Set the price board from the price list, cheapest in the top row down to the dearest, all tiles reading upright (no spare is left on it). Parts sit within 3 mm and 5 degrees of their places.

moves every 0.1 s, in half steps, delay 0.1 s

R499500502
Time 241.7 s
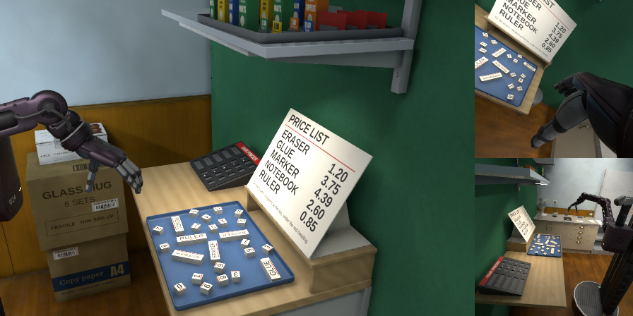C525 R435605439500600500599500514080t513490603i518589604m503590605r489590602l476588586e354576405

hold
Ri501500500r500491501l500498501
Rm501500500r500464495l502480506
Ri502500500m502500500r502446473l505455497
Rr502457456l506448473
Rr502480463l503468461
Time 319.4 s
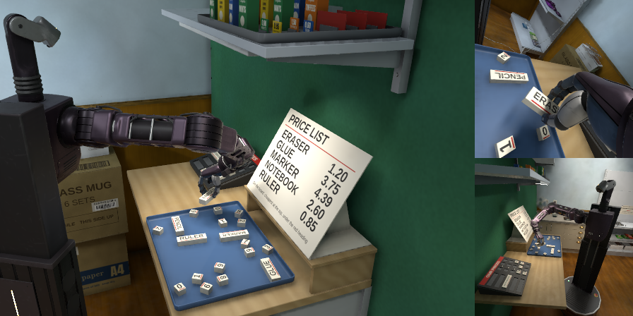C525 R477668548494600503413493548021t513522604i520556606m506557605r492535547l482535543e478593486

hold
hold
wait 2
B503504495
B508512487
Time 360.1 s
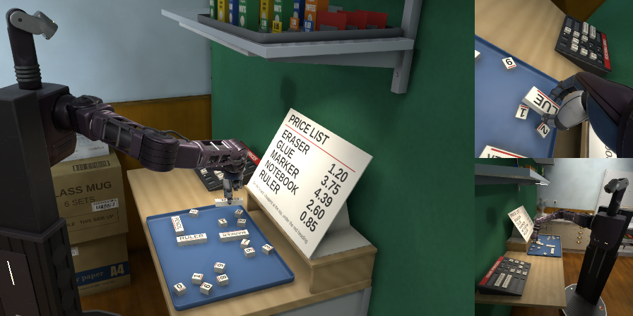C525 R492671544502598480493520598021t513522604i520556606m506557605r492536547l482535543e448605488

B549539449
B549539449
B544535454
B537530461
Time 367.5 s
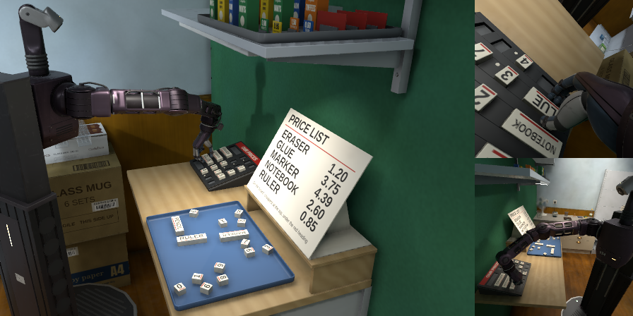C525 R468681650531594511413533464030t513518605i520560605m505561605r492535551l482533546e444607603

R483448453508516501500r500500502e539446418
R484464417511528504500r500500502l500500501
R490488383511536506500l500500501
R502510362507544509500l500500501
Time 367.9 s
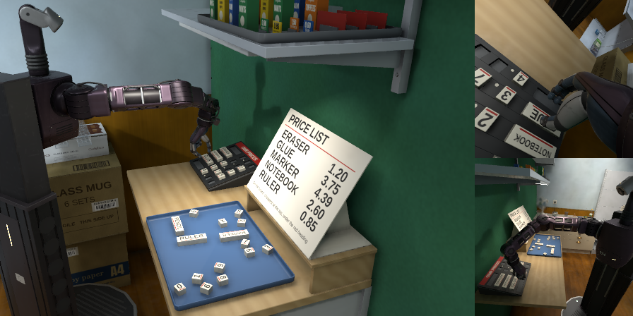C525 R465672642532594513410535474030t513518605i520560605m505561605r492534554l482533548e451597589

R511518355504550512500l501500502
R519520356503554516500
R522518359505554517500
R521516356504556518500
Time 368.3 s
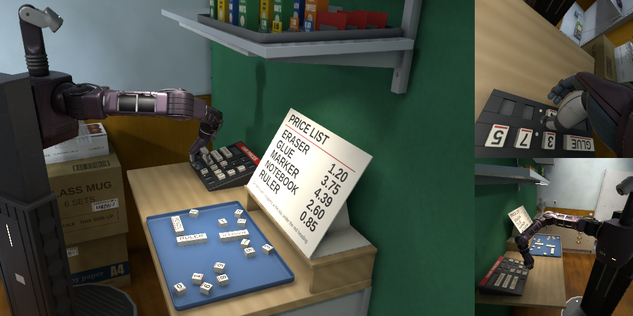C525 R468676611528596506404527510030t513518605i520560605m505561605r492534555l482533550e452599553

R517512355502556518500
R510508357503556516500
R502506356503558516500
R496504354503558516500e434514395
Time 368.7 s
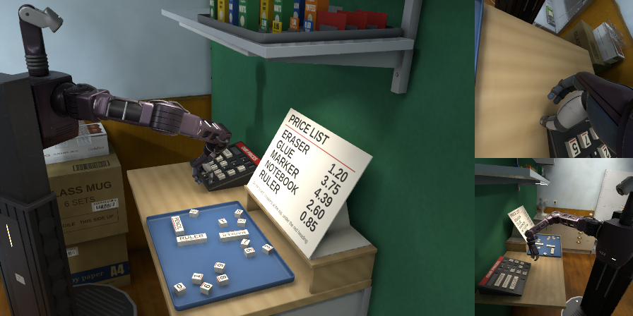C525 R471678583517598500413515547030t513518605i520560605m505561605r492534555l483533550e443601529

R494502355503558514500
R489502357504556512500
R487498357504554512500
R487498357503552510500
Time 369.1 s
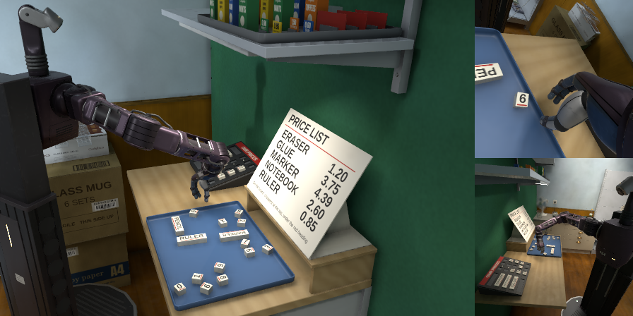C525 R469679557508600498433507574030t513518605i520560605m505561605r492534555l483533550e432603515

R487500357503550510500
R486504365502544507500
R486506382500536504500
R488510410499526502500
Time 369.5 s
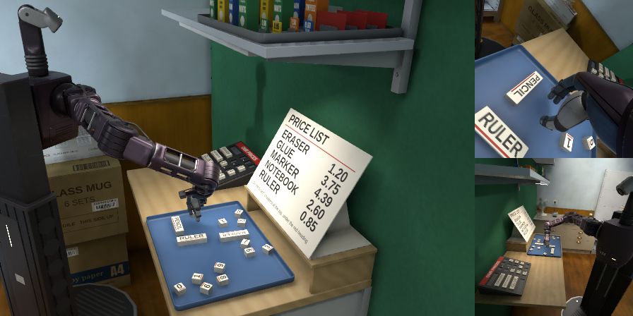C525 R466679526501600500465501594030t513518605i520560605m505561605r492534555l483533550e417605503

R492514440499516502500
R497512467500508500500
hold
R498502499
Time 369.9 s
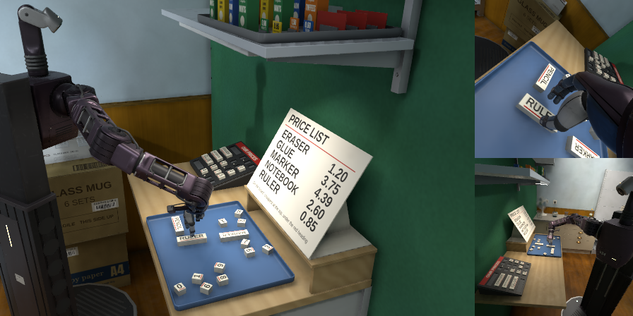C525 R465681514500600500475500597030t513518605i520560605m505561605r492534555l483533550e415608502

hold
hold
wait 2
R500498504
R502498507
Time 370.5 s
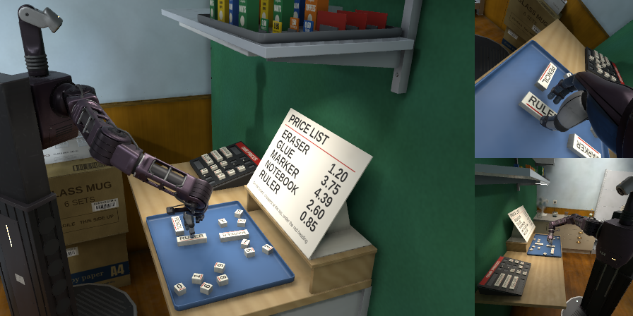C525 R465682514500600500475500597030t513518605i520560605m505561605r492534555l483533550e415608502

hold
hold
hold
R499514504e510504508
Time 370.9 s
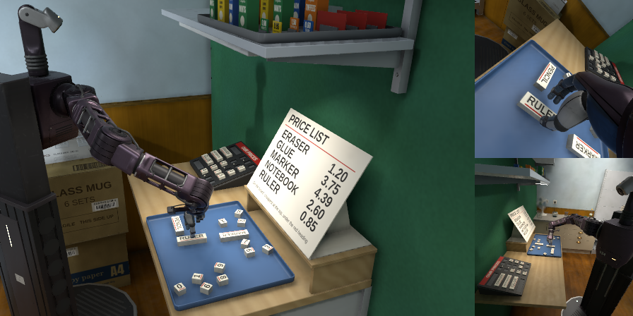C525 R465682514500600500475500597030t513518605i520560605m505561605r492534555l483533550e416608502

R499526504499502502500
R499530504
R499524502t500506500i500495500m500495500
R497516501
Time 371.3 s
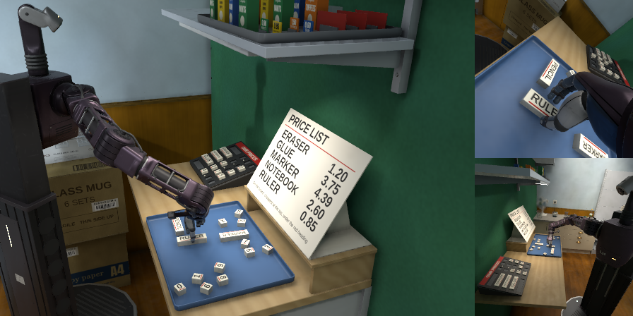C525 R465687515499600500476500597030t513518605i520560605m505561605r492534555l483533550e417610504

R499508504t500506500i500495500m500495500
R499504504t500502500i499499500m500499500
Rt500507498i499497499m500497499r500500499l500500499
Rt501513497i499495499m500495498r500500497l500500498
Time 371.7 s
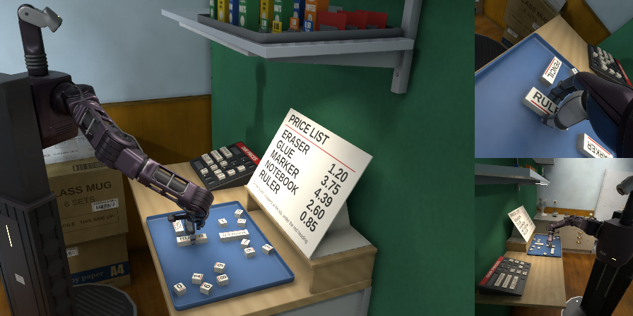C525 R465688515500600500475500597023t513521605i520557606m505557606r492534555l483533550e418612505

Rt501515495i499494498m500494497
Rt501514496l500500498
R499488504t501514496i499493498m499493498r500500498l501500498
R499468504r500500498
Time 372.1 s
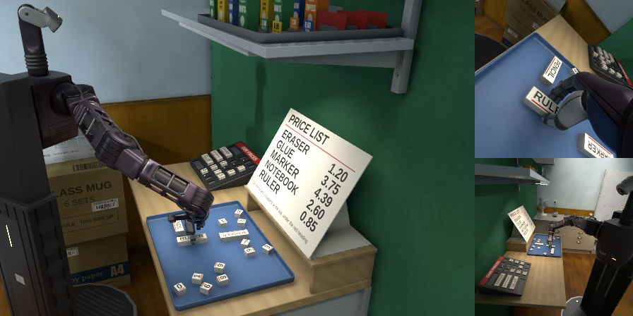C525 R465688515500600500475500597021t513523604i520556605m505557605r492534552l482533547e418611504

R505450517r500500498l500500498
R516444542
R535452579497500501500r500500498l500500498
R550470612494500504500
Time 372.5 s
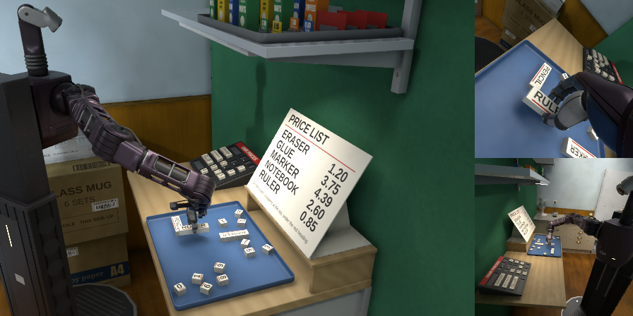C525 R467679519500600499476500597021t513522604i520556605m505556605r492534550l482533546e417607503

R558482637494500504500
R556486642494500504500r499501498l500501499
R549482644494502504500
R543476644494504504500
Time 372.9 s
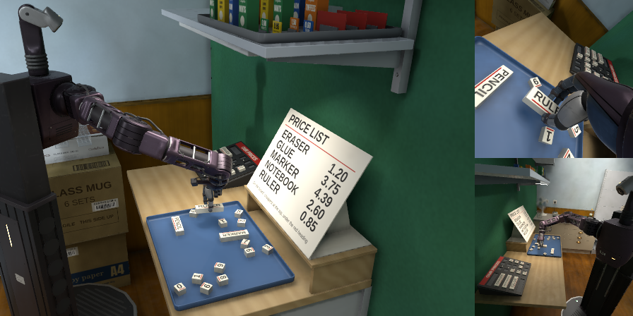C525 R480675548496600494476504597021t513522604i520556605m505556605r492535548l482534544e432603515

R539474644497516503500
R536470645501534503500
R534468645504550500500r500501499l500501499
R530464643508558496500
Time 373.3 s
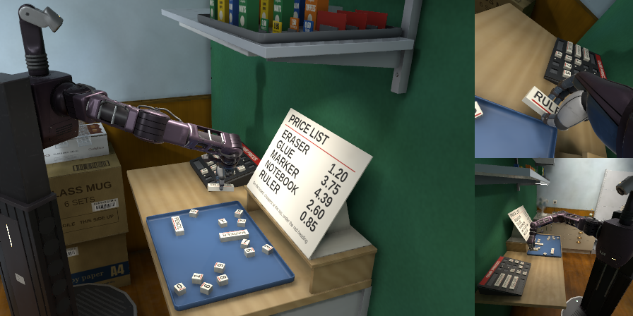C525 R487670577492600495495505600021t513522604i520556605m505556605r491535547l482534543e441601526

R527464640510562491500
R527464640509566486500
R522468636510566484500
R518472626513560483500
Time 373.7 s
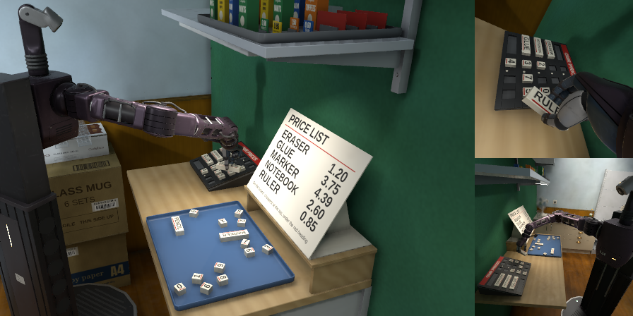C525 R493664601497600501532500595021t513522604i520556605m505556605r491536547l482535543e444600531

R512476617513554483500
R509478614511554481500
R508480618512554479500
R503486625513554477500
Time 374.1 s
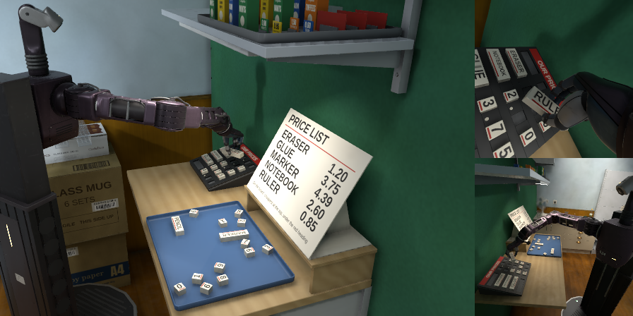C525 R496660624509599507564489576021t513522604i520556605m505556605r491536547l482535543e449600543

R497496635516556474500
R493506636516554474500
R491518622515548476500
R493528593511536481500
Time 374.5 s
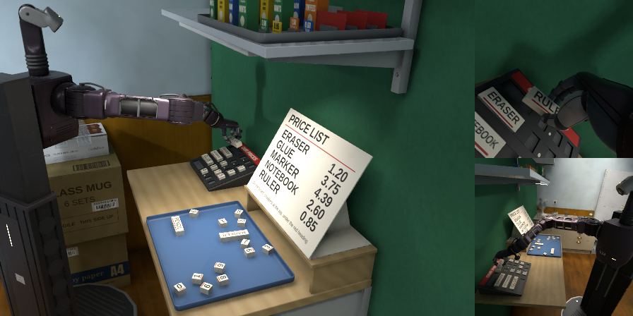C525 R496660651527596510583471547021t513522604i520556605m505556605r491536547l482535543e453604567

R500534553507524488500
R502528524503514492500
R502516505t500514496m500493497r500501500
hold
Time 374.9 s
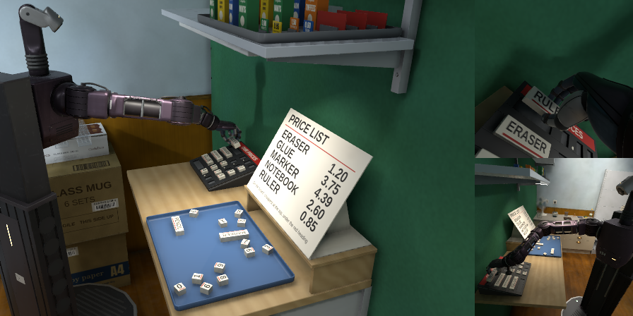C525 R496666661535593510587464533021t513522604i520556605m505556605r491536547l482535543e451611585

R499498497501500498500
hold
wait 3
R499498497
R498496495
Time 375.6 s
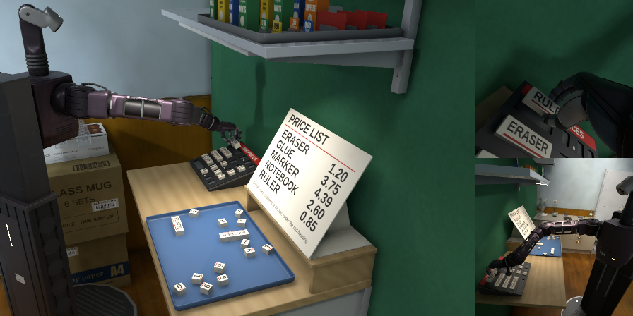C525 R496666661536593510587463533021t512523604i520556605m505556605r492536547l482535543e450611585

hold
hold
hold
R498510499
